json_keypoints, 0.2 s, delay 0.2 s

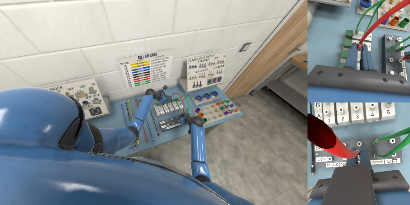R 537 -30 963, 42 41 -81, 70 -71 0, 11. L 655 102 1017, 53 -58 -62, -76 -65 -4, 12. Base. Head 22 55. Camera 97 27 1733, 53 21 -82, 37 -93 0
{"right": {"points": [486.9, -79.9, 1060.2, 526.1, -19.2, 963.2, 547.9, -41.2, 963.1]}, "left": {"points": [591.5, 171.3, 1092.0, 642.2, 91.2, 1016.7, 666.9, 112.1, 1018.0]}, "base": [0.0, 0.0, 0.000], "head": [0.383, 0.959]}

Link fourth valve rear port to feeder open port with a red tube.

{"right": {"points": [501.2, -66.5, 1052.5, 544.3, -9.6, 955.6, 558.4, -23.8, 955.6]}, "left": {"points": [619.8, 163.2, 1025.4, 672.8, 84.4, 951.2, 688.3, 97.7, 951.0]}, "base": [0.0, -0.1, 0.000], "head": [0.382, 0.959]}
